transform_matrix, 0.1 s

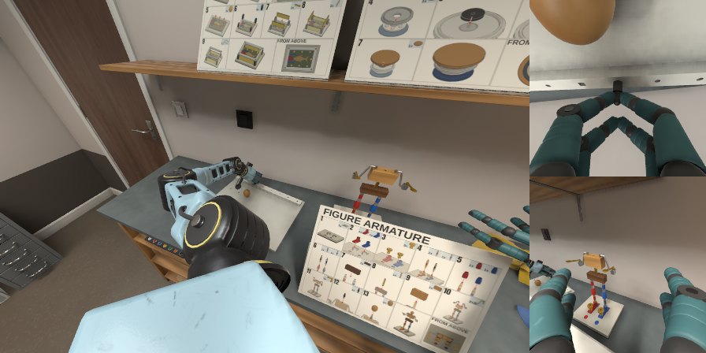R 642 164 337, 21 97 -8, 98 -21 0, 112, tips 19 -66 131, 19 66 131, -19 66 131, -19 -66 131. L 257 796 66, 57 39 -73, -56 83 0, 2, tips 18 8 130, 19 -10 130, -19 -5 130, -19 6 130. Base. Head 72 38. Camera 79 86 652, 24 75 -62, 95 -30 0
right matrix: 0.021 0.978 0.207 0.642 0.078 -0.208 0.975 0.164 0.997 -0.005 -0.081 0.337; gripper: 0.112; thumb: 0.019 -0.066 0.131; index: 0.019 0.066 0.131; middle: -0.019 0.066 0.131; ring: -0.019 -0.066 0.131
left matrix: -0.598 -0.564 0.570 0.257 -0.411 0.826 0.387 0.796 -0.688 -0.003 -0.725 0.066; gripper: 0.002; thumb: 0.018 0.008 0.130; index: 0.019 -0.010 0.130; middle: -0.019 -0.005 0.130; ring: -0.019 0.006 0.130
base: 0.000 0.000 0.000
head: 1.264 0.668

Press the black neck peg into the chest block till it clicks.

right matrix: 0.021 0.978 0.207 0.642 0.079 -0.208 0.975 0.164 0.997 -0.004 -0.081 0.337
left matrix: -0.598 -0.564 0.570 0.257 -0.411 0.826 0.386 0.797 -0.688 -0.003 -0.725 0.073; gripper: 0.000; thumb: 0.018 -0.005 0.124; index: 0.019 0.012 0.119; middle: -0.019 0.014 0.119; ring: -0.019 -0.013 0.119
